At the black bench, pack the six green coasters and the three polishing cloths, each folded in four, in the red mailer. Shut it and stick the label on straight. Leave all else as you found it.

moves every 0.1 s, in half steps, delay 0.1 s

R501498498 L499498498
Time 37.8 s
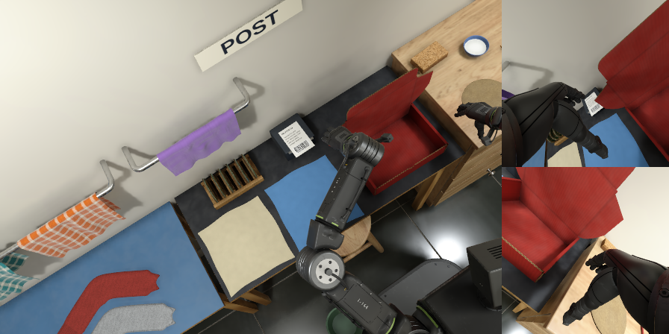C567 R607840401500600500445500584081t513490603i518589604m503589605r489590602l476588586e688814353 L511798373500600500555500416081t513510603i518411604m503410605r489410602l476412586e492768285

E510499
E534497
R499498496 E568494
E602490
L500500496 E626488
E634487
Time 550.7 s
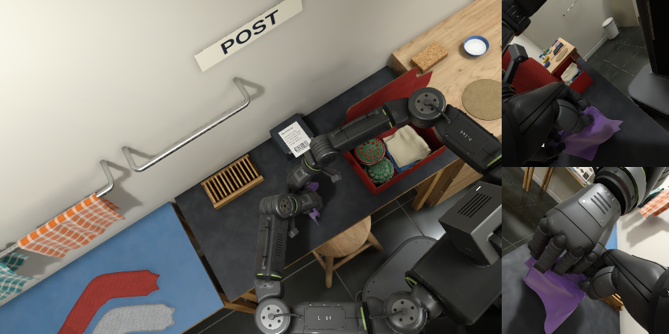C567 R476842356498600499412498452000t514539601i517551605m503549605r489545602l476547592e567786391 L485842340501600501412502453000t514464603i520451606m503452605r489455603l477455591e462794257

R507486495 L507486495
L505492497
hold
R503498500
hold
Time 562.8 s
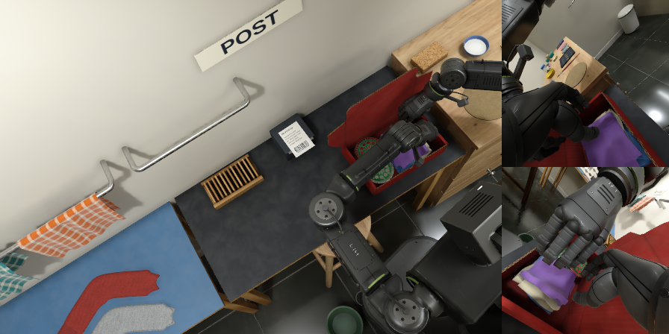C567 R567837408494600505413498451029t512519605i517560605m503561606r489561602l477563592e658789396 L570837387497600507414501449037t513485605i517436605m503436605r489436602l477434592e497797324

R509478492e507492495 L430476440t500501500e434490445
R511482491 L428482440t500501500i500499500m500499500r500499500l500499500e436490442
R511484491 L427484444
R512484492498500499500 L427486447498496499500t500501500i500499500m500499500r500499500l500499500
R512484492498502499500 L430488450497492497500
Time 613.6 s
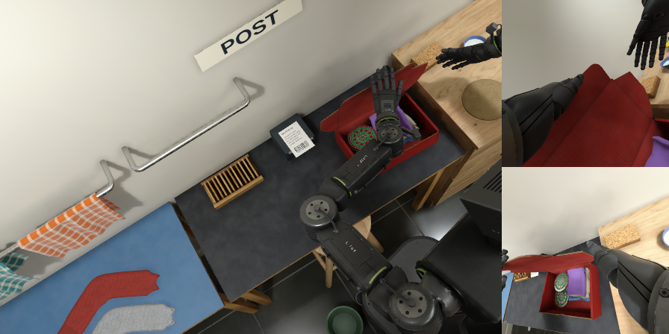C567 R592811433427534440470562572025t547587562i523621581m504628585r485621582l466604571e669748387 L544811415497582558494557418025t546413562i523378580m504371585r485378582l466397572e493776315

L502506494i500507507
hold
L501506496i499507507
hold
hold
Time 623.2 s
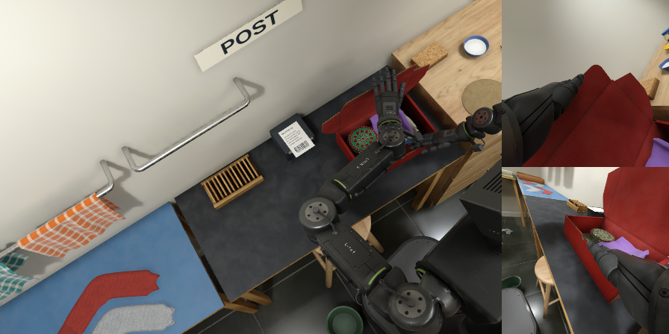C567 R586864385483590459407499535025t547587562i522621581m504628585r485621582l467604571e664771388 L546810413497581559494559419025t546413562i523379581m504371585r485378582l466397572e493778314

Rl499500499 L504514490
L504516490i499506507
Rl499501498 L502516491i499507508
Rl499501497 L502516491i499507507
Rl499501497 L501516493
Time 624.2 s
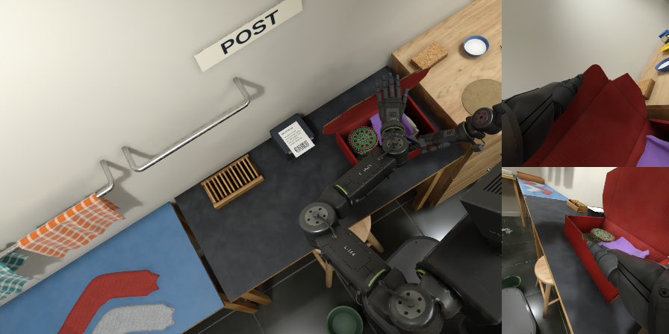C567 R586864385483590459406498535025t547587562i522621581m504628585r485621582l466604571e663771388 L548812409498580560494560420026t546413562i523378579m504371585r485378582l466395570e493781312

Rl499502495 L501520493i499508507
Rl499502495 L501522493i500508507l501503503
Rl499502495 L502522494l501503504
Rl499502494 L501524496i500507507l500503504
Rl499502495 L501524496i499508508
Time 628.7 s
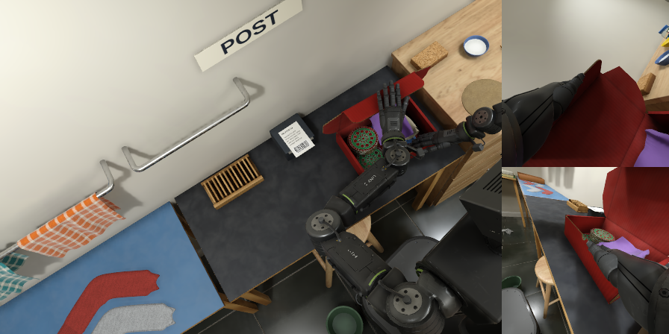C567 R586864385483590459406499535024t547587562i523620581m504628585r485621582l467605570e664771388 L548821409492573568490568427024t548413562i522380583m504371585r485379582l467398573e496790310

Ri500499501 L493510508493498496500i501498495
Ri500499501 L495508506493500496500i501498495
L495506506491500495500i501498495
Ri500499501 L495506506491500495500i500498495
Rl499499501 L496506505491498495500i500498495l499499498
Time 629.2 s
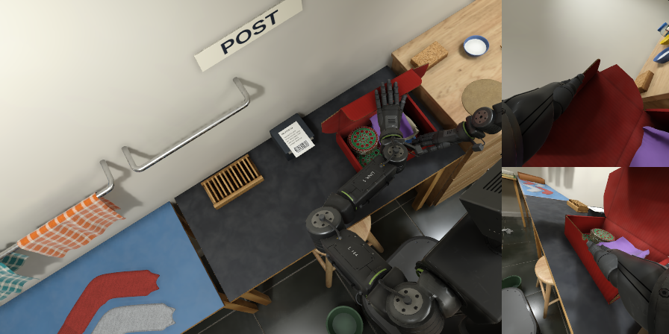C567 R586864385483590459406499535024t547587562i522619582m504628585r485621582l467603572e663771388 L547823411493576565491564424026t547413562i523377579m504371585r485379582l467398574e497788311

L496508505493498496500i500498495
L496506502493498496500i501498494l499498497
Li501498494
Ri501500501 Lt497500501i500501499
L498502499498500499500i500502504l500498496
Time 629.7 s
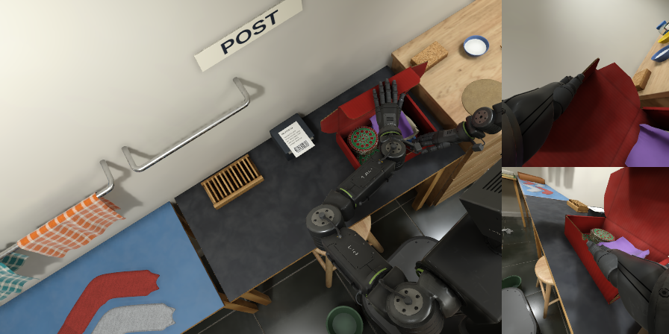C567 R586864385483590459406499535024t547587562i522619582m504628585r485621582l466603572e664771388 L546824412495579561493561421027t547413562i523375575m504371585r485379582l466398573e497786312

Ri501501500 Li499503506l500498496
Ri501500500 Lt496499500i499503505l500498496
Rl500499500 Lt498499500i499503504l500499496
Li500502503
hold
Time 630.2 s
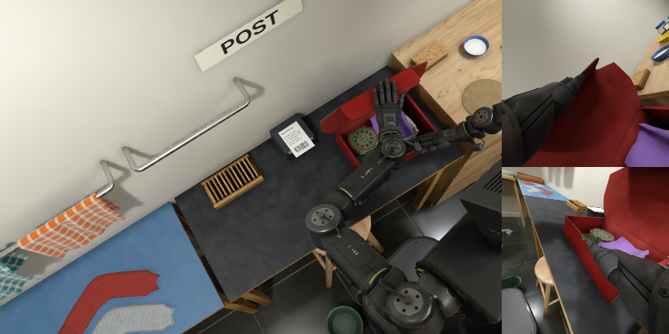C567 R586864385483589459406498535025t547587562i523622580m504628585r485621582l466602573e664771388 L546824412495580560493560420025t546413563i522378579m504371585r485379582l467396571e497786312

Rl500499500 Lt498499500
Ri500499502 Li500501502l499500499
L498502499498500499500i500502502
Ri500499501l499501500 L498502499497500497500
Rl499501499 L497500500494500498500t499499499i500502502l500500502
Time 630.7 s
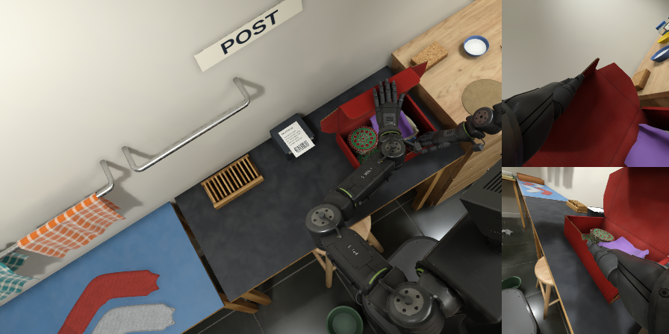C567 R586864385483589459407498536025t547587562i523621581m504628585r485621582l467601572e664771388 L546824412496580560493560420025t546413563i523379580m504371585r485379582l466397568e497786312

Ri500500499l499500500 L497498500491500495500i500502502
Ri500499500 L497498500488500495500i500501502l501500503
Ri500498501 L498498499488500495500t499500499i500502503
Ri500499501l500500501 L498500499488498495500
Ri500500501 L498500499488498492500t498500499i499502502l501502502
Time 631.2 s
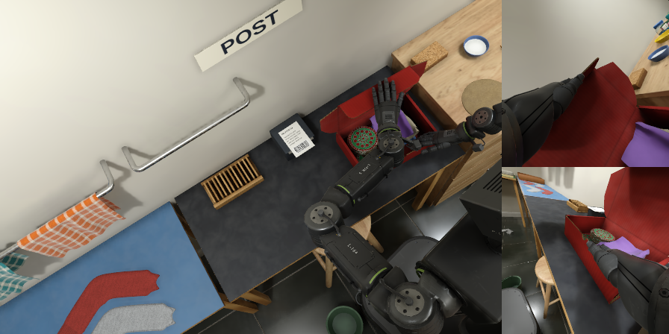C567 R586864385483589459406499535024t547587562i523620581m504628585r485621582l466602572e664771388 L546823412498583555495555417025t547413562i523379581m504371585r485379582l467396571e496784313

Ri500500501 L497500500488498492500l501503503
L497498500487500494500l500502502
Rl499500500 L497498500488500495500t497499500l499500499
L498500499488500495500l499499499
L498500499491500495500
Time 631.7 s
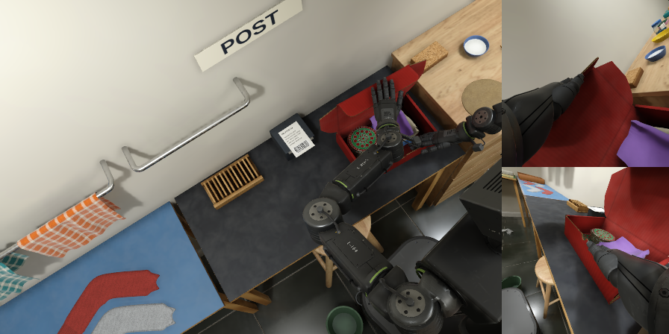C567 R586864385483589459406499535025t547587562i523621581m504628585r485621582l467603572e664771388 L546823412501588548497548412026t546413562i522379580m504371585r485379582l467398572e495780315

L497500500493498496500i499503504
L497502500494498498500e499486507
Ll500500499
Lt497498501i500503504
hold
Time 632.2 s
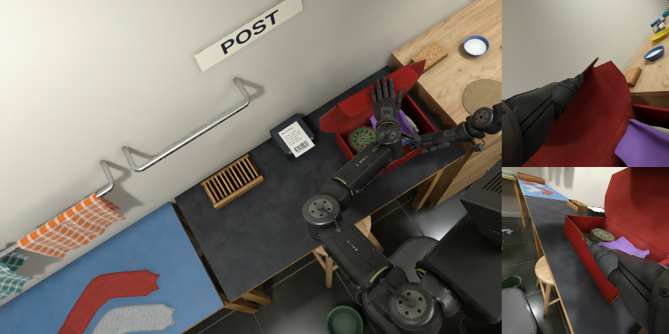C567 R586864385483589459406499535025t547587562i523621581m504628585r485621582l466603571e664771388 L546822412503589545498545411026t546413562i522378580m504371585r485379582l466397571e495778316

Li500503504l500500501
Lt497499500i500504505
hold
L498506499i499505505l501500500
Rl501500500 L498510499t497498499l500499499
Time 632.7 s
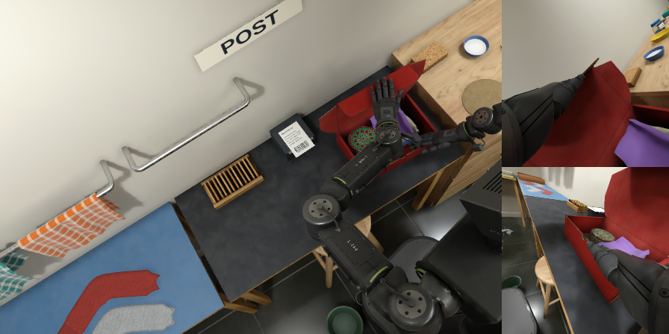C567 R586864385483589459406499535025t547587562i523621581m504628585r485621582l466603571e664771388 L546822412503589545498545411026t547413563i523378580m504371585r485379582l466397572e495777316

L498512499i500504504
Li500506506m500499500
Rl499500501 L500510497t498499500l500501501
L500512497m500501502
Lm500501501
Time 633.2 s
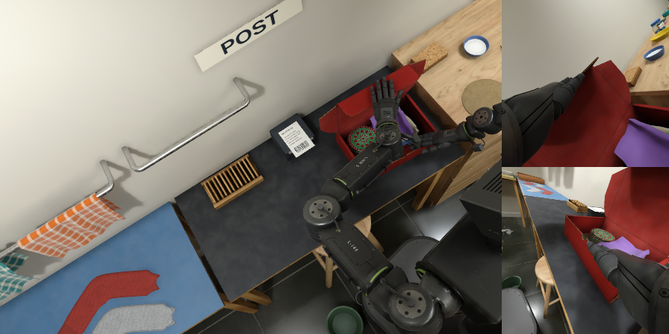C567 R586864385483589459406499535025t547587562i523621581m504628585r485621582l467604571e664771388 L546823412503589546498546411026t547413562i523378579m504369584r485378581l466395570e495778316

Rl499500500 L498512499l500501501
Rl499500500 L498512499m500502502l500502502
Rl499499501 L498514499r500502502
Ll500503503
Li499507508m500503502r500502503
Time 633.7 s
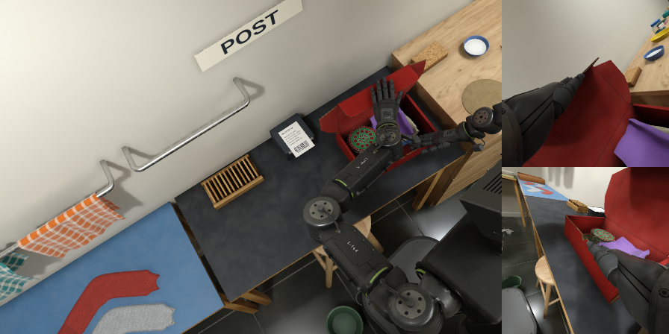C567 R586864385483589459406499535025t547587562i522621581m504628585r485621582l466604571e664771388 L546824411502588547498547412027t548413562i523378579m504369584r485377581l466396570e495779315

Lr500502503
Lm500503502
Li499508509m500503502r500501502
Lm500503502l500503503
Rl499500500 Li499509510m500503501
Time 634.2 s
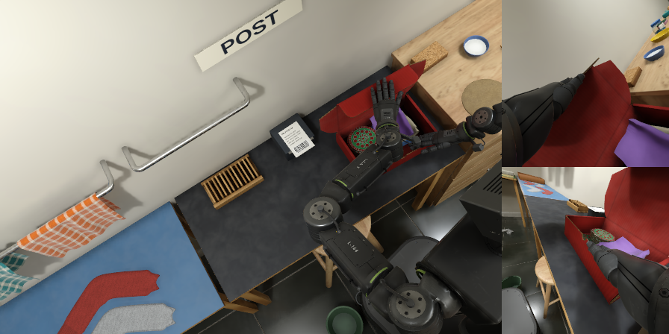C567 R586864385483589459406499535025t547587562i522621581m504628585r485621582l466603572e664771388 L546824411502588547497547412026t548413562i522378580m504370584r485377581l466396570e495779315

Lt497499500m500503502r500503503l500502503
L498514499m500502500l500502502
R501494498l500499501 Li500508508m500502500r500502502l500503504
R506482500 Lt496499500m501503501r500503503
R508466499 Li500508508m501502501r500502502
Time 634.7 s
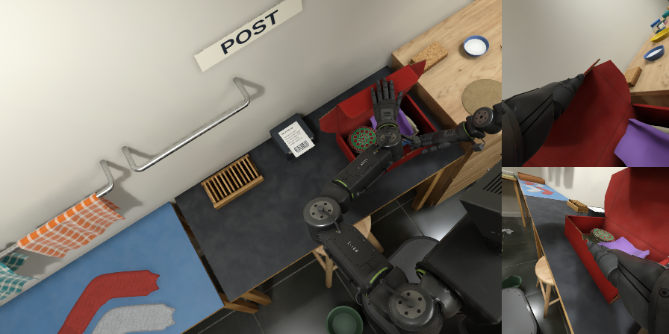C567 R586864385483589459406499535025t547587562i522620581m504628585r485621582l466603572e664771388 L546824411502588547497547412025t547413563i523379581m504371583r485377581l466396571e495780315

R511452502l500500499 L498514499t499500500i499508508r500504503
R512442505497502500500l501500500 Lt502500500i499508508m500501502r500503502l500502502
R515440507496504499500i500501499 Lm500501503r500504503
R519442514490508499500 Lt502500500r500503502
R523442520483512498500 Lm500502503r500504502l500503502
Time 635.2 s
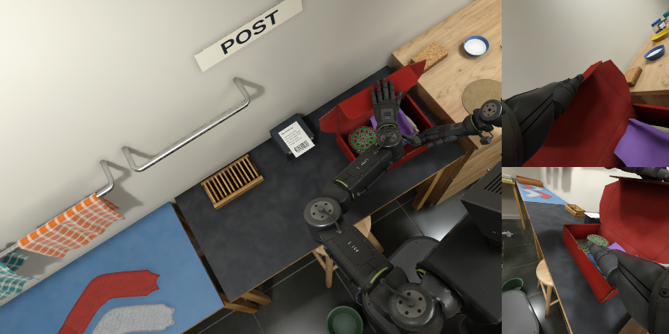C567 R589853386483589457407500537025t547587562i523621581m504628585r485621582l467603572e667762388 L546824411502588547498547412024t546412563i523380582m504371584r485378581l466397572e495780315

R526444528477516496500 L498514499t501500500i499507507m500502503r499502500
R530442536474516496500 Lr499502500
R531442543473518495500 L498514499t499500500m500503504r499504502l500501502
R533442547473518495500 L497514497i499507507r500503501l500501502
R535442551474518493500 Lr500503502
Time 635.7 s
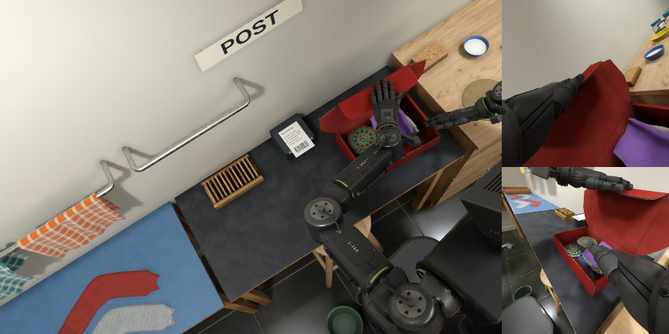C567 R595840393479581445412509547025t547587562i523621581m504628585r485621582l467603572e670750386 L546824412502588547498547412025t546413562i523380582m504370583r485378579l466396571e495780315

R535444554476518495500 L498514499t501500500m499503505r500502503l500503504
R532446557476518495500 L498514499r500502504
R531448559474518496500 L498514499i499507507m499505507l500504504
R528452559474518496500 Lr500503505
R525456559474518496500 L498514499m499507508
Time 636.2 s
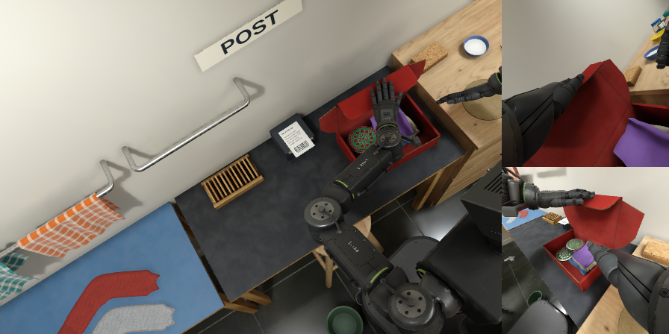C567 R602828405473570434420522556025t547587562i523621581m504628585r485621582l467603572e671742385 L546825412502588547498547412026t547413562i522380582m504369584r485377579l466396571e496780315

R520462557474518493500 L498516499
R514468554474518493500 Li499506506
R508476549474518493500 Lr500504505l500504504
R500482545476520495500
R492490543476520495500 Lm500507507
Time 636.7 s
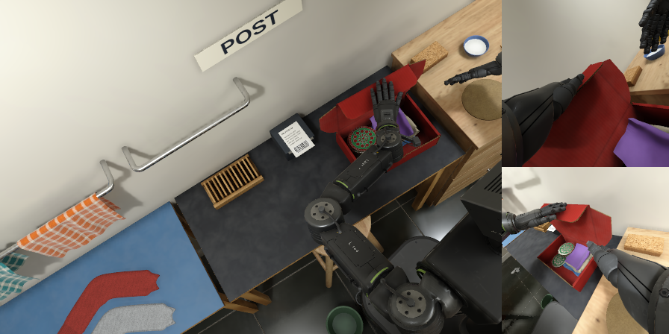C567 R606820416466557425429537560025t547587562i523621581m504628585r485621582l467603572e670743386 L546825412502588548498548412025t547413562i522380582m504369584r485377579l466397571e496781315

R482494542476520495500 Lr500505506l501504505
R472500545476518495500 Li499505505
R462502549476518495500 Lr501505507
R457502556476518495500 Lm499507508
R452502559476520495500 Lm499508508r501506507l500504504
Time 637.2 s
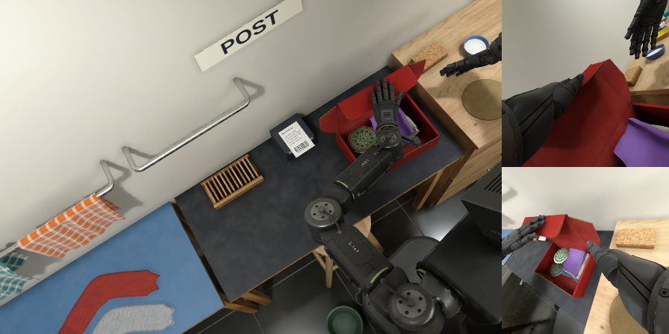C567 R601819426458544421439551561025t547587562i523621581m504628585r485621582l467603572e667753389 L546825412502588548498548412025t547413562i522380582m504370584r485376580l467397572e496781315

R450502555477520496500 Lr501508509l500503504
R451502547477518496500 Li500504504
R454502532484514497500 Lr500508508l501504504
R453500515491508498500 Li500503503m500508508l501506506
R455500500 Lm500508509
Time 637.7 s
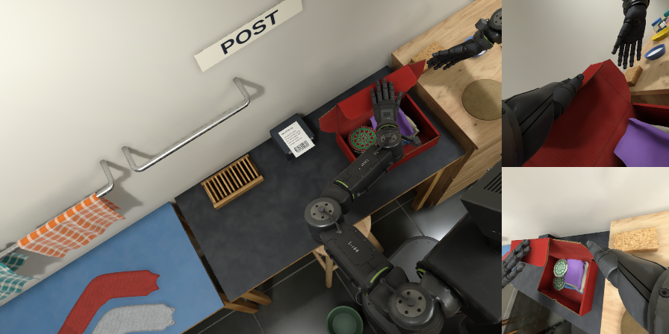C567 R591819437449532421449563559025t547587562i523621581m504628585r485621582l467603572e658768393 L546825412502588548498548412025t547413562i522381583m504370584r485377580l467397572e496781315

R460498494 Lm500509509l500503503
R471500494 Lm499509509
R484500497 Li500502502l500503502
Lr500508508
hold
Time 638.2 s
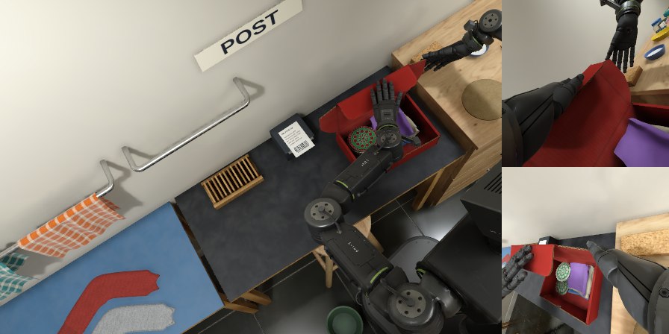C567 R584819436448532421449563559025t547587562i523621581m504628585r485621582l467603572e655771394 L546825412502588548498548412024t547413562i522381583m504370584r485377580l467397572e496781315

Li499501502m499509510r500508509l500502503
Lm499510510r501509509l500502502
Li500501501l500503503
Li500504504
Li500501500r501510510
L498516499490500496500i500500499m500510510
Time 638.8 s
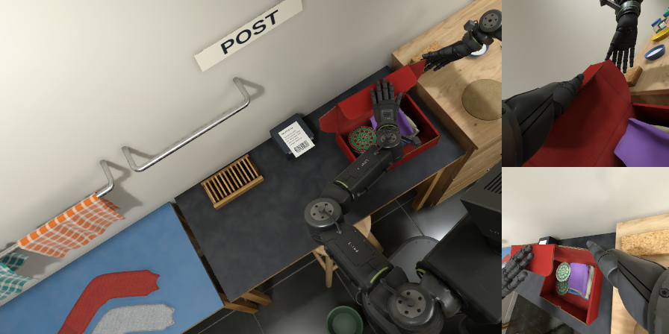C567 R584819436448532421449563559025t547587562i523621581m504628585r485621582l467603572e655771394 L546825412502588548498548412024t547413562i522381584m504371585r485378581l466398572e496781315

R499500502 Li500499498
Li500499498
Li500499497l501502502
Li500499497m499511511r500510510
Li500499497
Li500499496r500510511
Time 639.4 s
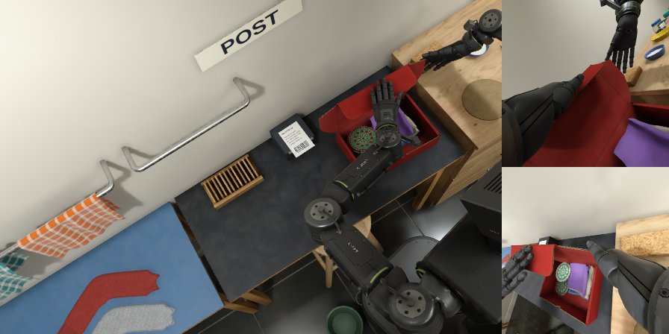C567 R584819437448532421449563559025t547587562i523621581m504628585r485621582l467603572e655771395 L546825412502588548498548412024t547413562i522381583m504371585r485377581l467398572e496781315

Lr501511511l500501503
R498500496 Li500499497r501511511
R498500493 Li500499499
R498500487 L500516497i500499501m500512511
R499500486 Ll500501501
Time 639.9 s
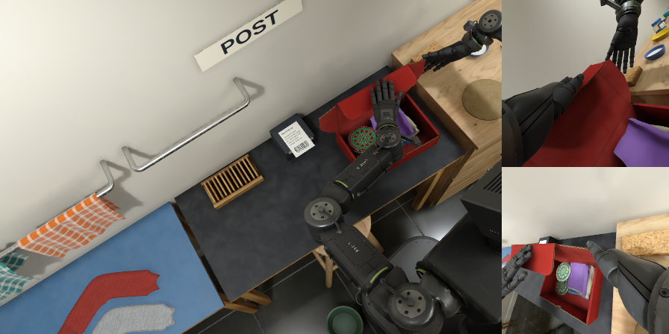C567 R584819436448532421449563559025t547587562i523621581m504628585r485621582l467603572e655771394 L546825412502588548498548412025t547413562i522379580m504370585r485377581l467397572e496781315

R500500484500502500500 Lm500512512r501512511
R502500486500504500500 Li500501501
R503500484 Lr500511511
R503498484500504500500 Lm499512511r500512511
R503500484500504500500 Lm499511511
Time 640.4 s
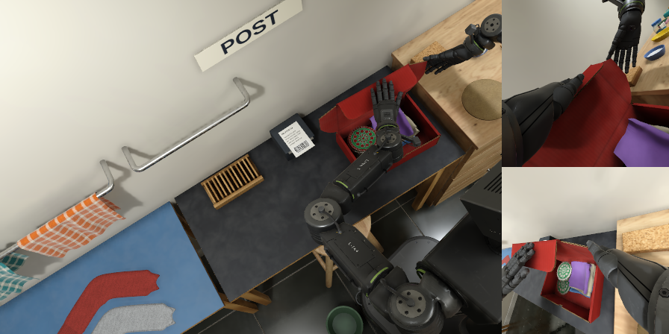C567 R584819433446532422450563560025t547588562i523621581m504628585r485621582l467603572e658768393 L546825412502588548498548412025t547413562i522380582m504370585r485377581l467397572e496781315

R502498486498504499500 Lm499512511
R502500486498504499500t499500501 Lm500513511
R500498484500504500500t499500502m500500501 Lr501512512l499501501
R502500483500504500500m500499501
R500500482 Lm499513512l499502502
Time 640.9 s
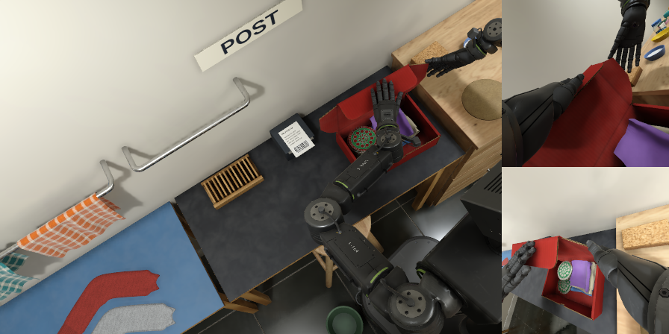C567 R585819430444532424453563562025t548587562i523621581m504629585r485621582l467603572e661765392 L546825412502588548498548412025t547413562i522380582m504371585r485378581l467397572e496781315

R499500483500504500500t498500502m500500501 Lr500513512
R497500485m499501500 Ll500501501
R499500483500504500500t497500502m499499501 Lm499514513
R497500482t499500501m499498503 Ll500501500
R496500483497504500500t499500501m500496504 Lm499513512
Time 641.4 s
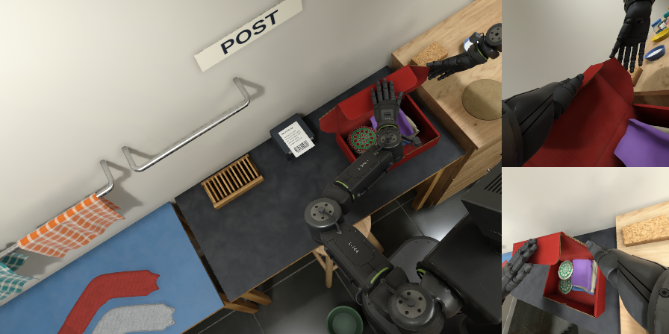C567 R585819427441533426455562564026t547587563i523621581m503629586r485621582l467603572e664761391 L546824412502588548498548412025t547413562i522380582m504371586r485378582l466397572e496781315

R496498483t498500501m500496504
R495500485498504499500t499500501m500498501 Lm500512512l500502501
R494500482m500500499 Ll500501501
R495500485500504500500t498501500
R495498485t498500500 Lm499512511l500500501
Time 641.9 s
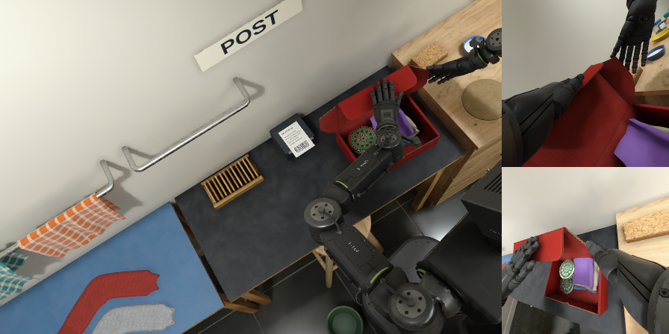C567 R584819424439533428457563565026t548587563i523621581m503629585r485621582l467603572e665758390 L546825412502588548498548412025t547413562i522380582m504371586r485378582l467398572e496781315

R495500485499504502500m500501500 Lm499513512
R493500483498504499500t497500501i500499501
R493500483498504499500m501498502 Lm500512511
R492500485500504500500t500500501m500499501
R492502485500504500500t500500501i500498502m500500499
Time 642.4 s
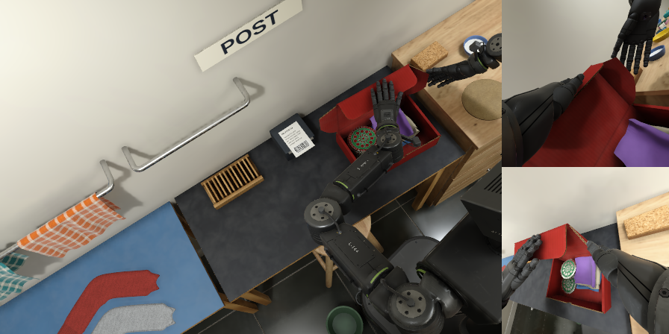C567 R583819421437532430459563566026t547587562i523621580m504630585r485621582l467603572e667755389 L546825412502588548498548412025t547413562i522380582m504371586r485378582l467397572e496781315

R492500485500504500500t497501501m500499501 Lr501513512
R492500485498504499500
R492500485497504500500t496501501i499498503
R491500486
R491500486500504500500t496501500i499497504 Lr500514512
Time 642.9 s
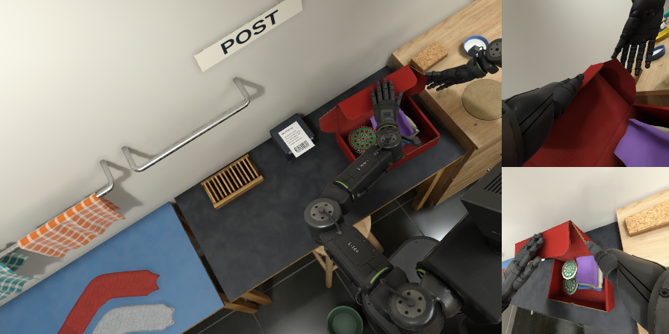C567 R581819418434532432461563567026t547587563i523622580m504629585r485621582l467603572e667753388 L546825412502588548498548412025t547413562i522380582m504371586r485378582l467397572e496781315

R491500486500504500500t496501500 Lm499512511
R491500486500504500500t499500500m500499501 Ll500500501
R488500487497504500500
R486500488497504500500i499496504
R486500488497504500500t502500499 Ll500502502
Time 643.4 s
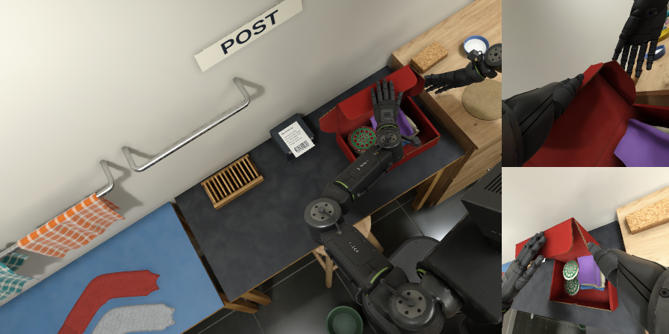C567 R579819416432532435464563569025t544588563i523622580m504629585r485621582l467603572e668752388 L546825412502588548498548412025t547413562i522380582m504371585r485378581l467397572e496781315

R488500490500504500500 Ll500503503
R489500491t502500499 Ll500502502
R489500491500502500500t501500500 Ll499500500
Ri500496504 Lm499512511r501514513l500499499
hold
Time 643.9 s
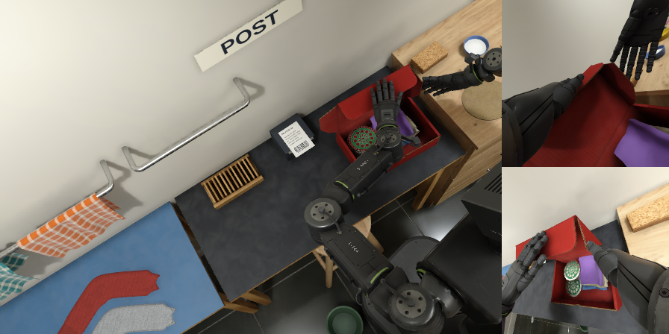C567 R577819414430533437466563570025t547588562i522621580m504628586r485621582l467603572e668751388 L546824412502588548498548412025t547413562i522380582m504371586r485378582l466397572e496781315

Rt501500500i500496505 L497516497l500501501
Ri500495505
Rt499500500i500496505
L498518499l500500499
Ll500499499
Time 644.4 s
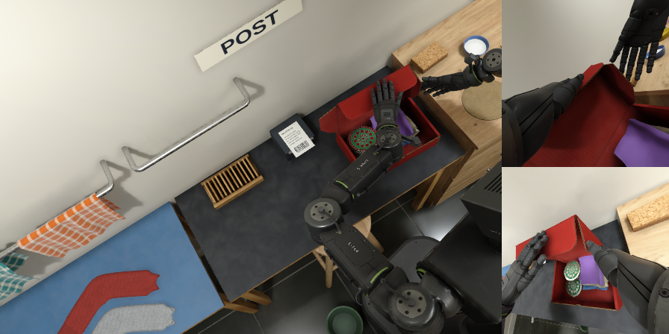C567 R577819414430532437466563570024t546587562i522620582m504628586r485621582l467603572e668751388 L546824412502588548498548412025t547413562i522380582m504371586r485378582l467397572e495781315

L498516499l500500499
Rt501500500i500497503
hold
R498498499
R503498503 Ll500500501
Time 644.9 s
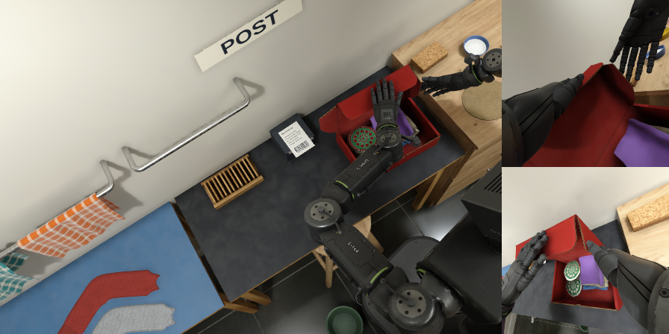C567 R577819414430532437466563570024t547587562i523620582m504628586r485621582l467603572e668751388 L546824412502588548498548412025t547413562i522380582m504371586r485378582l467397571e495781315

R509498505
R513498509i500498502
R516498509 Lr500515513
R518496510
R519494509
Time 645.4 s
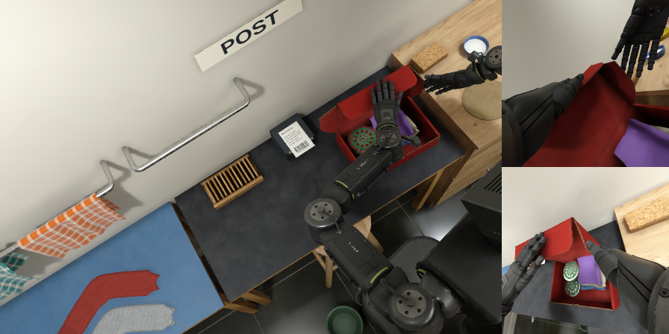C567 R580818416430532437466563570024t547587562i522620582m504628586r485621582l467603572e668750388 L546824412502588548498548412025t547413562i522380582m504371586r485378582l467397572e495781315

R519492506
R519490503i500499501
R518488500
R516490500 Lm499511511
R513492501
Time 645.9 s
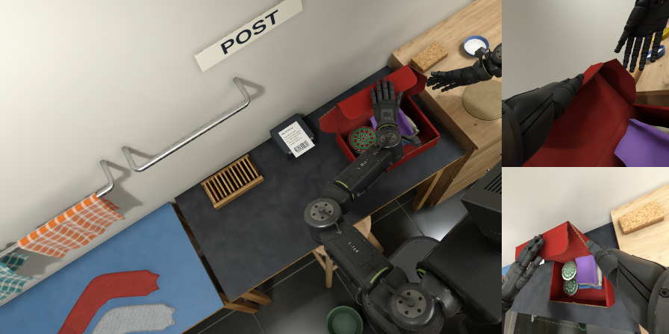C567 R584816417430532436466563570024t547587562i522619583m504628586r485621582l467603572e669747387 L546824412502588548498548412025t547413562i522380582m504371586r485378582l467397572e495781315

R508494499
Ri501500500
Ri500501499 Lr501514512
Ri500502498
Lm500511510
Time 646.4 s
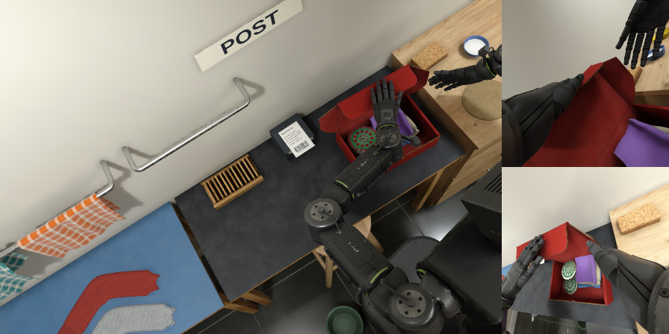C567 R586816417430532436466563570024t547587562i522620582m504628586r485621582l467603572e669745386 L546824412502588548498548412025t547413562i522380582m503371586r485378582l467397572e495781315

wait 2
R503496500506496500500 Lm499511511
R506492500513492501500
R510484498523488501500 Lr500514513
R513478498528486501500e513482485
R515474497534482500500 Lm499510510
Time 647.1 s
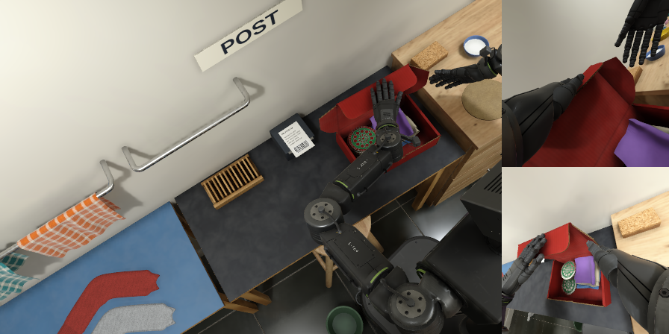C567 R587815417432536436463558572025t547587562i522620581m504628586r485621582l467603572e670743386 L546824412502588548498548412025t547413562i522380582m504371585r485378581l467397572e496781315

R517472499536480502500 Lm500511511
R518474497536480502500e516482479
R517474499536480502500e517484478 Lr501515513
R515478497536480502500e521496476
R513480498537480500500e521500476 Ll500501500
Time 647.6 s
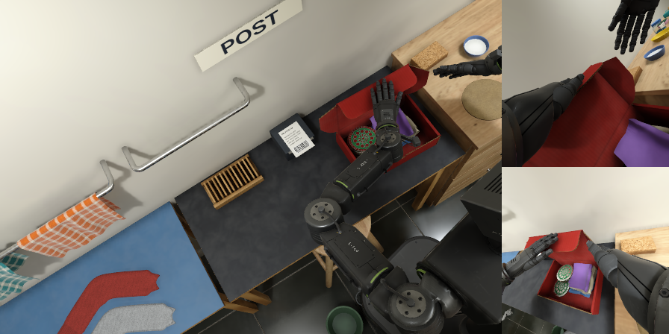C567 R591809416441552439452538579025t547587562i522621581m504628586r485621582l467603572e673739381 L546824412502588548498548412025t547413562i522380582m504371585r485378581l467397571e496781315

R508486499537480500500 Lm499512510
R504492501537480500500
R500496506534480500500 Lm499510509
R496500507534480500500 Lm499511510l500499500
R494504513536480502500
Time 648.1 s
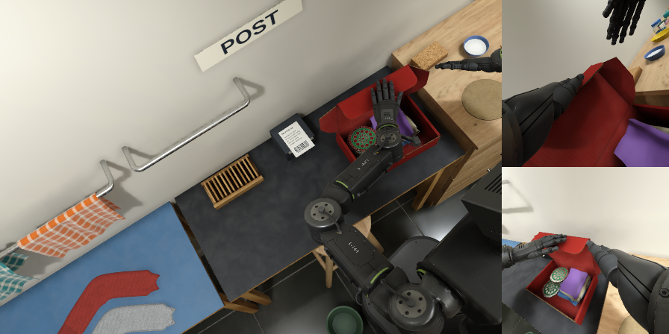C567 R593807417449568447440516578025t547587562i522621581m504628586r485621582l467603572e676739377 L546824412502588548498548412025t547413562i522380582m504372586r485378582l467397571e496780315

R490506518536480502500
R486506522536480502500
R485510524537480500500
R482510527537480500500
R481512528537482500500
